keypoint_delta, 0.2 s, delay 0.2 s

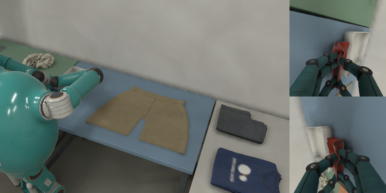R -391 1230 1663, 16 70 70, -24 71 -66, 0, tips 0 -7 146, 12 8 146, -12 6 148. L -467 1233 1693, 33 71 63, 24 -70 67, 0, tips 0 10 144, 12 -7 145, -12 -3 146. Base. Camera 2093, 5 60 80, 100 -9 0

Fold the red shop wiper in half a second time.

R498504494499502498499501498t500514493i500492497m500487494 L497503495499504497499503496t500489495i500507497m500509496 B500500500
